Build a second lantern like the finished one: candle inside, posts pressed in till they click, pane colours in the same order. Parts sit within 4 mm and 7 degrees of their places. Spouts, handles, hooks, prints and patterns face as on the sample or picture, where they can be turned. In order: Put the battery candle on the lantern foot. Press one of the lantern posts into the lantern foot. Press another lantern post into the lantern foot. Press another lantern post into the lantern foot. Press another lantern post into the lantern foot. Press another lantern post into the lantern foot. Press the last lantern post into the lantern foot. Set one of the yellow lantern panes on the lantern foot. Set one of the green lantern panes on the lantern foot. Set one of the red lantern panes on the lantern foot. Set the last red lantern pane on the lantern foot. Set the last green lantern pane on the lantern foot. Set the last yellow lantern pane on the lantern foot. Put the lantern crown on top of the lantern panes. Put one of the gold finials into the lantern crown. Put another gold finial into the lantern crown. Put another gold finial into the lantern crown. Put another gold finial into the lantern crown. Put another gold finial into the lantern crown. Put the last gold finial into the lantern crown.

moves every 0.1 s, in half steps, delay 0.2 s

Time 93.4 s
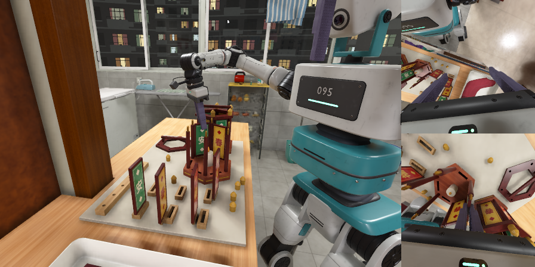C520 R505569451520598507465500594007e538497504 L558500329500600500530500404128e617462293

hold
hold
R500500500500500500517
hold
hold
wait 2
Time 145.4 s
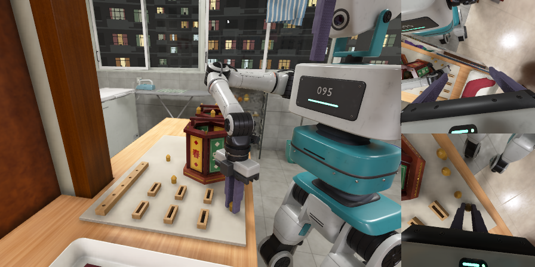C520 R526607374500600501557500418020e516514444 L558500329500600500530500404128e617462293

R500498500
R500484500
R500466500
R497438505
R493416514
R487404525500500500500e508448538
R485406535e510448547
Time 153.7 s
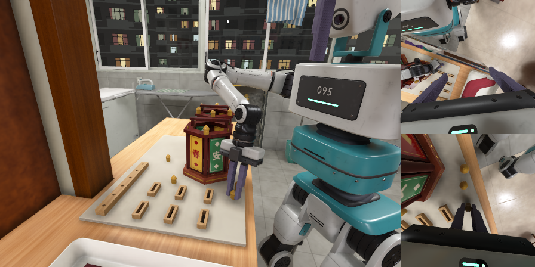C520 R528603386488598486576500435019e516512463 L558500329500600500530500404128e617462293

R499404520e520446535
R497406528e523452543
R497408537
R498414548
R497420559
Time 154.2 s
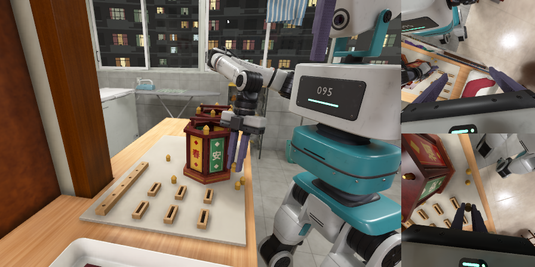C520 R528579390488598486576500435019e520499471 L558500329500600500530500404128e617462293

R495428567
R494436573
R494444573e542498568
R493454566e539502560
R495476554e528512546
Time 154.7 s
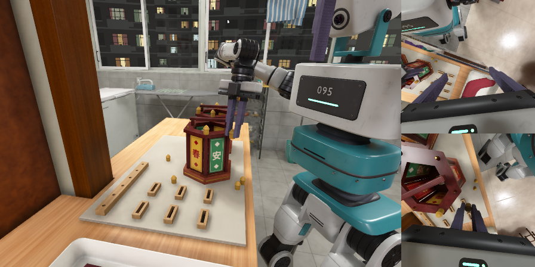C520 R527556408488598486576500435019e532494495 L558500329500600500530500404128e617462293

R495496540e519514532
R497510523
R498516508
R500512500
R501506498
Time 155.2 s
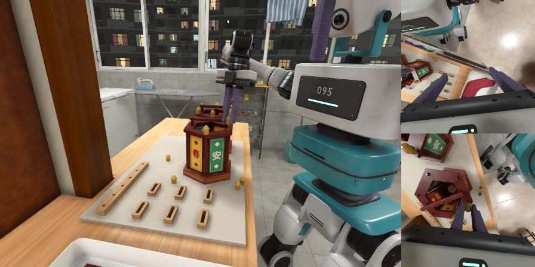C520 R526553420488598487576500435019e537497503 L558500329500600500530500404128e617462293

R500502500
hold
hold
hold
R498510499
R498520499
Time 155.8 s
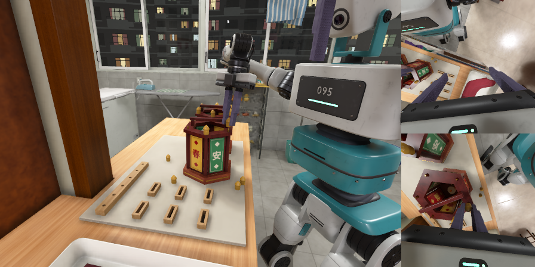C520 R526554419488598487576500435019e537498503 L558500329500600500530500404128e617462293

R500524500
R500522500
R500518500
R498514499
R498512499
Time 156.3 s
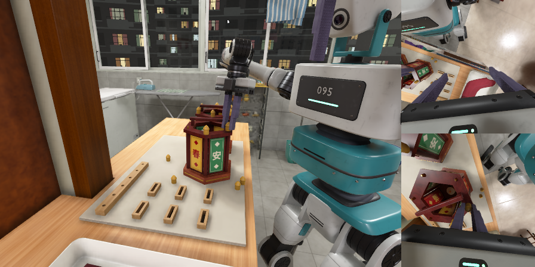C520 R526558419488598487576500435019e536500503 L558500329499600500530500404128e617462293

hold
hold
R500506500
R500502500501500498519
hold
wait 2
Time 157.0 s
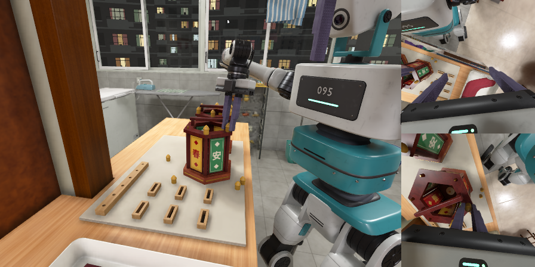C520 R526559419488598486576500435019e536500503 L558500329500600500530500404128e617462293

hold
hold
R500496500
R499482502
R498464504
R491442509501506498500e510476498
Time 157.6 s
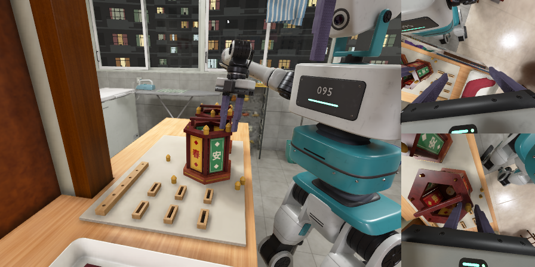C520 R526558419489598487576500435038e536499503 L558500329500600500530500404128e617462293

R478428518502514496505e512472499
R450438533502520496500
R423462546502520496500
R408486552503522495500
R406502553505522496500
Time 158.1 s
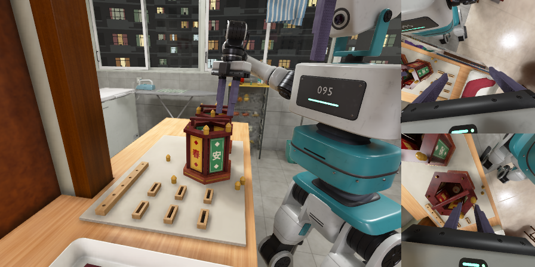C520 R518543425490599489568499427038e538496504 L558500329499600500530500404128e617462293

R404514552504522497500
R402520551504522497500e495508497
R401524553504522497500
R405528550504522497500
R408542548504522497500
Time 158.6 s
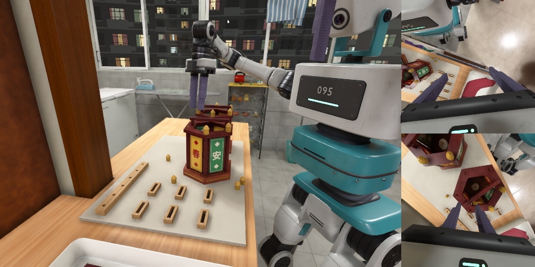C520 R492545439493600493552497414043e536499503 L558500329499600500530500404128e617462293

R415554544503522499500
R426572539503522499500
R439586532504522497500
R455600522504522497500
R471606512503522499500e485528490
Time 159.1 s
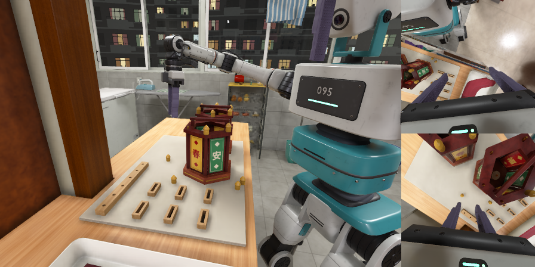C520 R470559451496600496533498406043e530505498 L558500329499600500530500404128e617462293

R485608508503522499500
R495602504503520499500
R499590502502516496500
R500572500501514498500
R501548498500510500500
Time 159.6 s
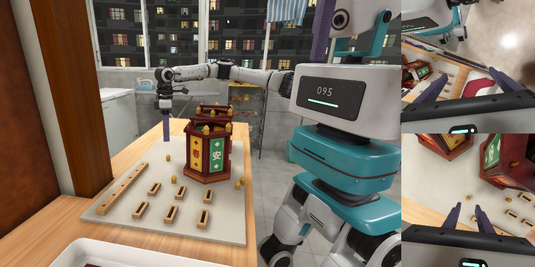C520 R465587454499600499514499401043e527514496 L558500329499600500530500404128e617462293

R501528498500504500500
R500512500
hold
hold
hold
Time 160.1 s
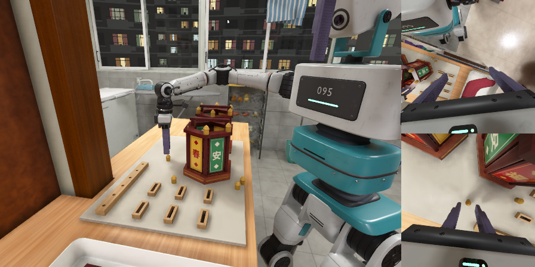C520 R465596454500600500508500400043e526517495 L558500329500600500530500404128e617462293

R501512498
R503526499
R503538499
R502542501
R500534500
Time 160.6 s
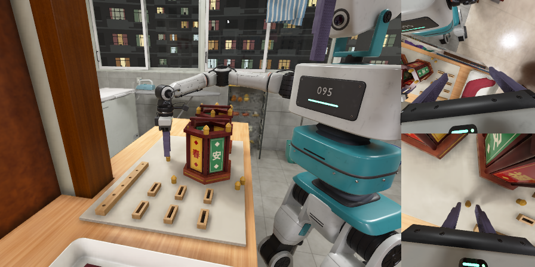C520 R465600454500600500508500400043e526518495 L558500329500600500530500404128e617462293

R500520500
R500510500
hold
hold
R500498500500500500460
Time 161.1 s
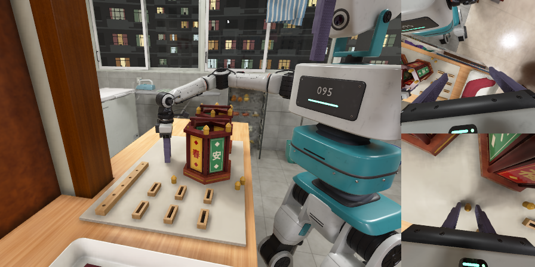C520 R465607454500600500508500400043e526521495 L558500329500600500530500404128e617462293

R500498500500500500460
R500500500500500500460
R500500500500500500462
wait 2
R500498500
R500484500500502500500
R500464500500504500500
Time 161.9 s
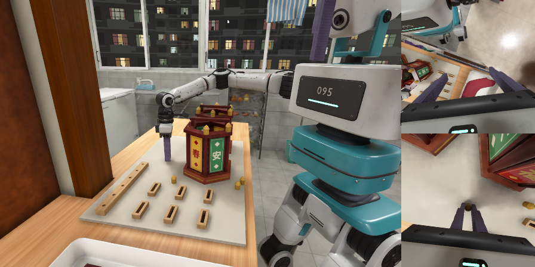C520 R465606454500600500508500400020e526521495 L558500329500600500530500404128e617462293

R503434499500506500500e506466505
R508408497500510500500
R515394497500512500500
R523394494501512498500
R530396493501512498500
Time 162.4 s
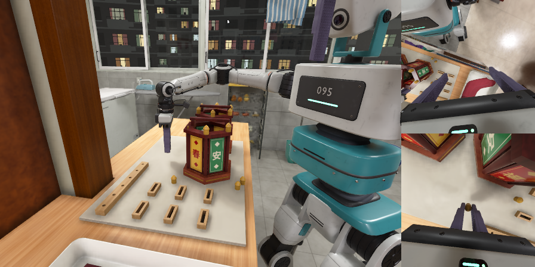C520 R466590454499600499502500400020e528513497 L558500329500600500530500404128e617462293

R541400490501512498500
R555408485501512498500
R565416483501512498500
R569426483501512498500e521472515
R567440483499512497500e521474515
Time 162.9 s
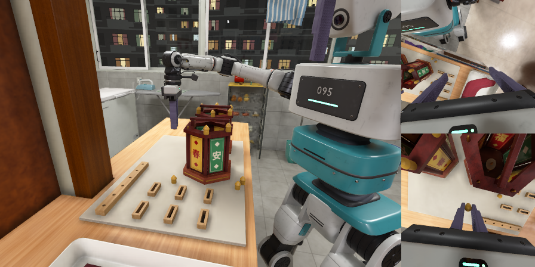C520 R477563451499600500490500400020e533504502 L558500329500600500530500404128e617462293

R559462485499510497500
R547484488
R526504493500504500500
R508514497
R501514498
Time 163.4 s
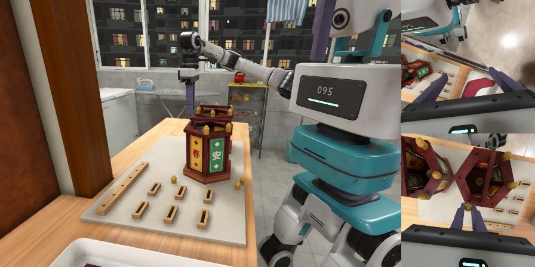C520 R492552447500600500483500402020e537501505 L558500329500600500530500404128e617462293

R498508499
hold
hold
hold
R499510502
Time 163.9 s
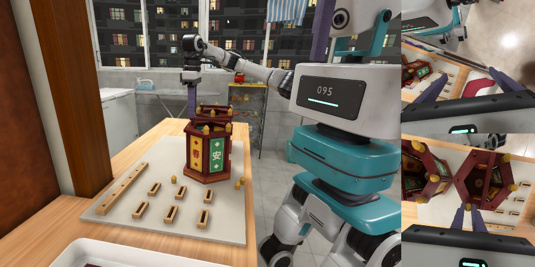C520 R493554447500600500481500402020e537502505 L558500329500600500530500404128e617462293

R499520502
R499524502
R500520500
R500516500
R500514500
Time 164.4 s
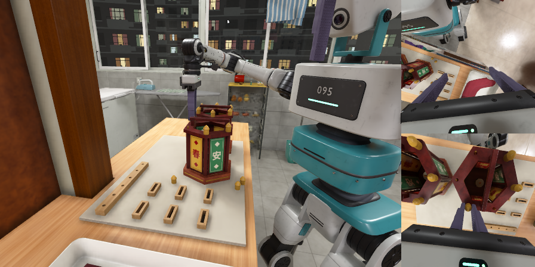C520 R493558447500600500481500402020e537503506 L558500329499600500530500404128e617462293

R500512500
hold
hold
R500508500
R500502500501500498518
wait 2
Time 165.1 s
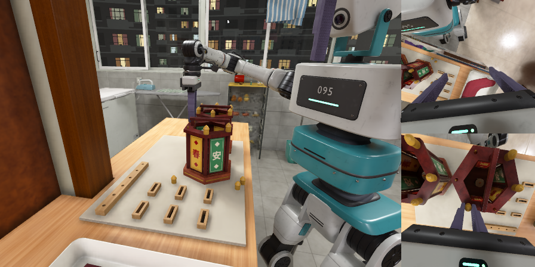C520 R493559447499600500481500402020e537504506 L558500329499600500530500404128e617462293

hold
R500496500
R500482500
R500462500500502500500
R505438496502514501500
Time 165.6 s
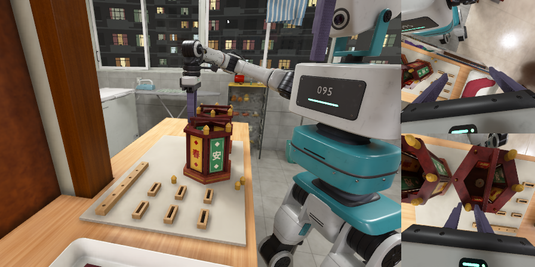C520 R493558447500600500481500402038e537504506 L558500329500600500530500404128e617462293

R512420486503528504506e501460480
R525424468503536504500e498452472
R541440451504538502500
R552468437504538502500
R558492431504538502500
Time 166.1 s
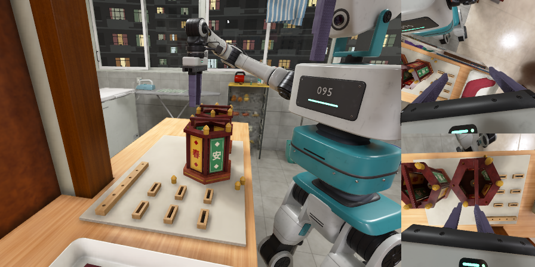C520 R497541442498600502461501408039e537496502 L558500329500600500530500404128e617462293

R559508429504538502500
R557518428504540502500e490468454
R557526428504540502500e491466451
R558530431504538502500
R556536434501538503500
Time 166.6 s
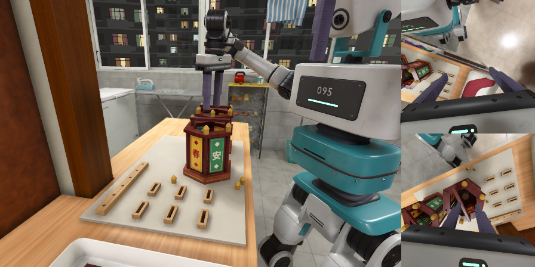C520 R512541423498600507431504428044e534487491 L558500329500600500530500404128e617462293

R554546438501538503500
R550556442504538502500
R544566448504538502500e487488437
R537576458501540503500e488496444
R532582469501540503500e485506450
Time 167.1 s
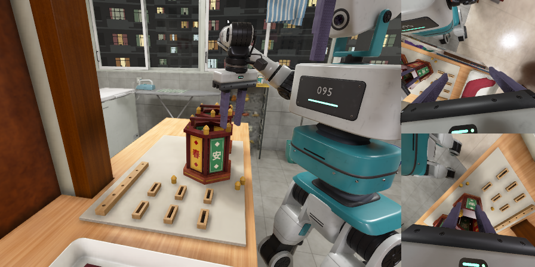C520 R528555405498599513408504460044e530480471 L558500329500600500530500404128e617462293

R522588480502538501500e482516455
R514592489502538501500
R508594497503538504500
R505592503503536504500
R503582504503534504500
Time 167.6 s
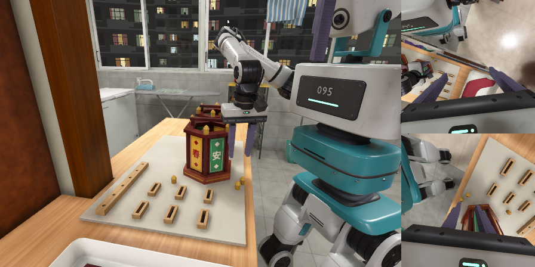C520 R534579400501599516400502496044e525484458 L558500329500600500530500404128e617462293

R502568505501528503500
R500548504499518502500
R501530503500510500500
R500512500
R500504500
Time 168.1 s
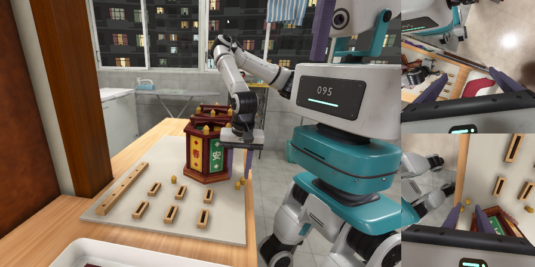C520 R534596401504598517402501518044e521491453 L558500329500600500530500404128e617462293

hold
hold
R502512501e502498492
R501524503e499504488
R503536504e495516488
R503542504499500502500
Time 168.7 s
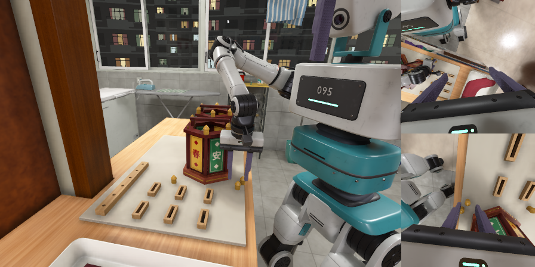C520 R534598401504598517402501518044e521492452 L558500329500600500530500404128e617462293

R503534504
R501520503
R500508500
hold
hold
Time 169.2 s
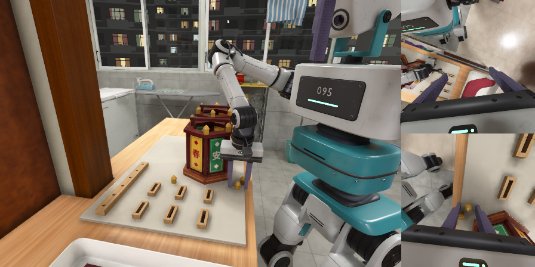C520 R535606402503599517402500518044e520495450 L558500329500600500530500404128e617462293

R500500500500500500460
R500500500500500500460
R500500500500500500460
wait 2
R500500500500500500472
hold
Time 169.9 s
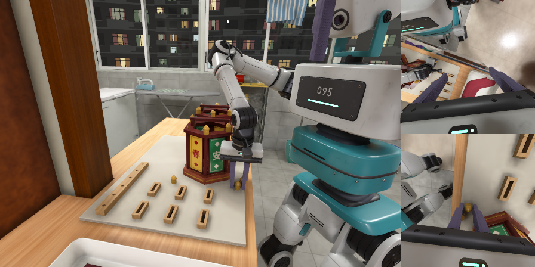C520 R535606402503599517402500518020e520496450 L558500329500600500530500404128e617462293

hold
R500498500
R500486500
R501468503500496500500
R507440508500490500500
R517420515501486498500
R529412526503484499500
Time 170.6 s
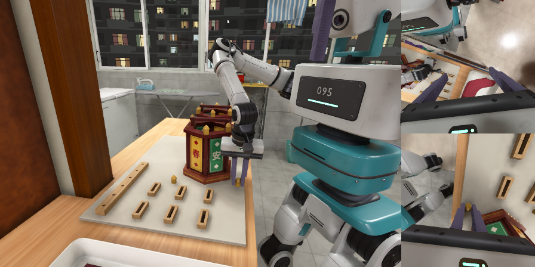C520 R536599403502599517401500515020e521492453 L558500329500600500530500404128e617462293

R541418539503482499500
R552428549500482500500
R557436556501482498500e534460560
R551436562501482498500
R539436565503482499500
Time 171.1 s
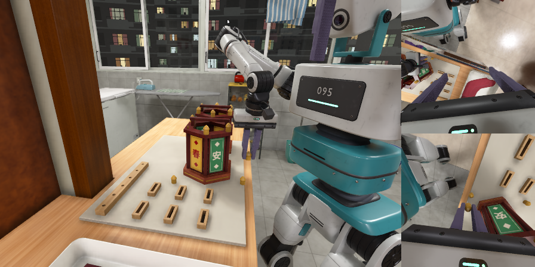C520 R545580412499599516400499500020e527482465 L558500329500600500530500404128e617462293

R512434569503482499500
R483430568501482498500
R456434561501482498500
R436440551503482499500e528526568
R426448543503484499500e522524549
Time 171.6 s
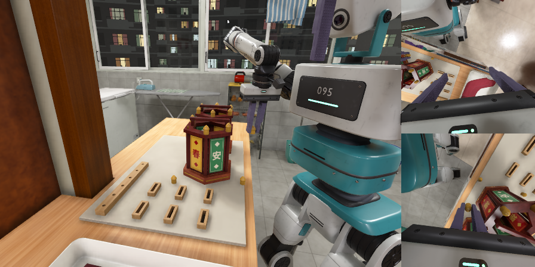C520 R547560431496599516402499481020e540481494 L558500329500600500530500404128e617462293

R428458540503484499500
R438480534502486501500
R452498525502490501500
R473510513
R491516504502498501500
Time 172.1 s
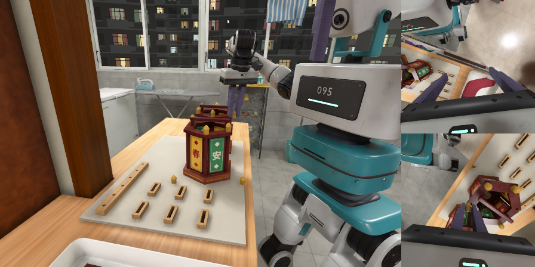C520 R531551441495599516405500468020e544488504 L558500329499600500530500404128e617462293

R498514499
hold
hold
hold
R500512500
R500522500
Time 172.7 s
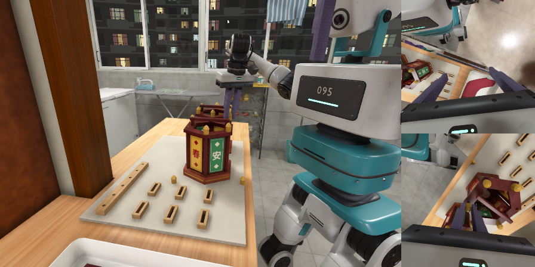C520 R530554441494598517406500467020e543489504 L558500329500600500530500404128e617462293

R500524500
R498520499
R500516500
R500514500
hold
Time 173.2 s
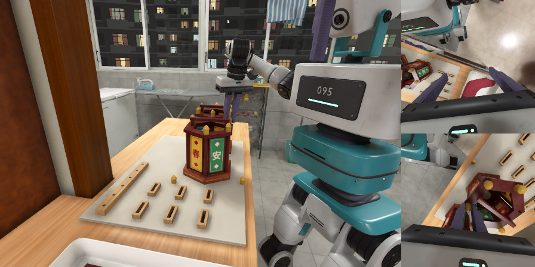C520 R529558441495598517406500467020e542491504 L558500329499600500530500404128e617462293

hold
R500508500
R500504500500500500518
hold
hold
hold
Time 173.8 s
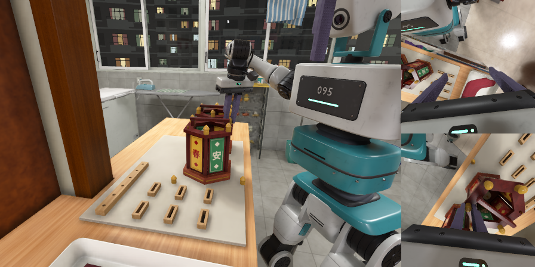C520 R529558441494598517406500467020e542491504 L558500329500600500530500404128e617462293

R500500500
hold
R500496500
R501482498
R497466496e509482496
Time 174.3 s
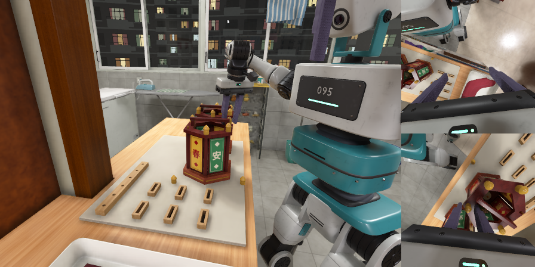C520 R530559441494598517406500467038e542491504 L558500329500600500530500404128e617462293

R483452485500504500500e504472484
R464446473500510500506e492468467
R440458458500514500500e476470450
R417478447500516500500e466476435
R407496444500516500500e461484426
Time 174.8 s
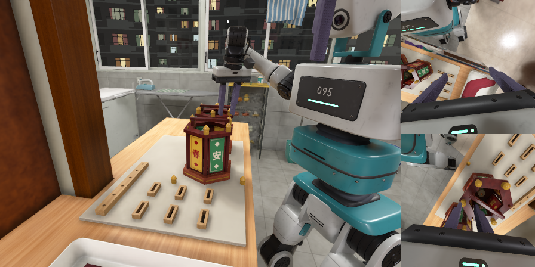C520 R522547435495598517404500473038e540484497 L558500329499600500530500404128e617462293

R404506442499516502500e460492424
R404512442499516502500
R406518443499516502500
R408532447499516502500
R414546449499516502500
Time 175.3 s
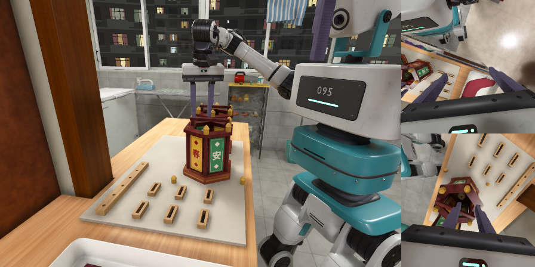C520 R499548421499598517401501487044e532482481 L558500329499600500530500404128e617462293

R423564457501516503500
R435580465500516504500
R454596476498516504500e477544461
R470608489499516502500e480546477
R486610497499514502500e481548488
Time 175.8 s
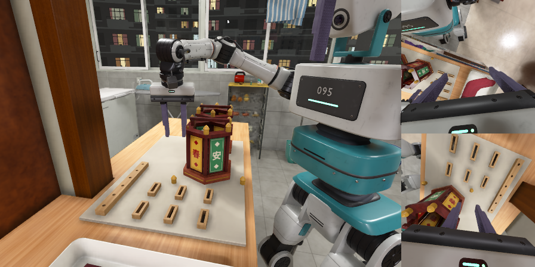C520 R479564410501598518400501503044e522491460 L558500329499600500530500404128e617462293

R495606502499514502500e484546496
R500590504499514502500
R500570504499510502500
R500548504499506502500
R501530503
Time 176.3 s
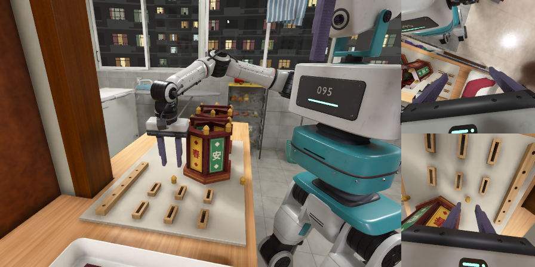C520 R476592409503598517401500517044e517505456 L558500329499600500530500404128e617462293

R500514500
hold
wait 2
R502510501
R503524504
R504538505501502498500
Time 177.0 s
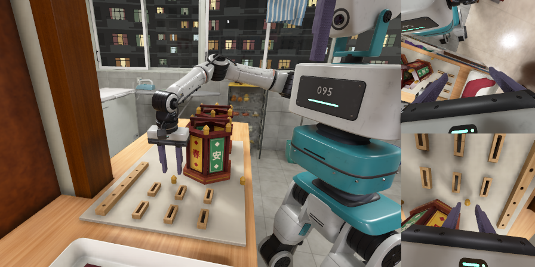C520 R476596410503599517402500518044e516507457 L558500329500600500530500404128e617462293

R504542505
R503534504500500500500
R501522503
R499510502
hold
